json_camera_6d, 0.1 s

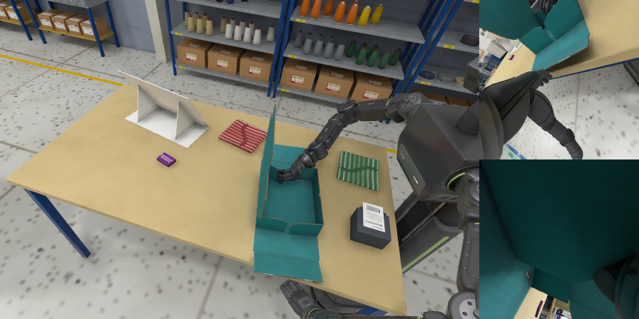R 175 75 1143, -88 22 42, -16 70 -69, 0, tips 8 32 103, 16 44 106, 3 43 105, -10 42 101, -24 40 92. L 187 465 818, -7 69 72, 32 70 -64, 81, tips 12 31 89, 17 -110 89, 3 -110 91, -11 -111 88, -26 -105 70. Base. Camera 906, 7 -69 -72
{"right": {"position": [0.175, 0.075, 1.143], "rotation": [0.450, 0.674, 0.585, -0.156, 0.705, -0.692], "gripper": 0.000, "thumb": [0.008, 0.032, 0.103], "index": [0.016, 0.044, 0.106], "middle": [0.003, 0.043, 0.105], "ring": [-0.010, 0.042, 0.101], "little": [-0.024, 0.040, 0.092]}, "left": {"position": [0.187, 0.465, 0.818], "rotation": [0.944, -0.193, 0.268, 0.324, 0.701, -0.635], "gripper": 0.081, "thumb": [0.012, 0.031, 0.089], "index": [0.017, -0.110, 0.089], "middle": [0.003, -0.110, 0.091], "ring": [-0.011, -0.111, 0.088], "little": [-0.026, -0.105, 0.070]}, "base": [0.000, 0.000, 0.000]}

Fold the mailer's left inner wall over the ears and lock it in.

{"right": {"position": [0.174, 0.079, 1.147], "rotation": [0.451, 0.674, 0.585, -0.152, 0.704, -0.694], "gripper": 0.000, "thumb": [0.015, 0.055, 0.094], "index": [0.016, 0.028, 0.099], "middle": [0.003, 0.040, 0.104], "ring": [-0.010, 0.042, 0.101], "little": [-0.026, 0.039, 0.091]}, "left": {"position": [0.186, 0.466, 0.818], "rotation": [0.944, -0.192, 0.269, 0.324, 0.699, -0.637], "gripper": 0.081, "thumb": [0.012, 0.031, 0.089], "index": [0.017, -0.110, 0.089], "middle": [0.003, -0.110, 0.091], "ring": [-0.011, -0.111, 0.088], "little": [-0.026, -0.106, 0.070]}, "base": [0.000, 0.000, 0.000]}
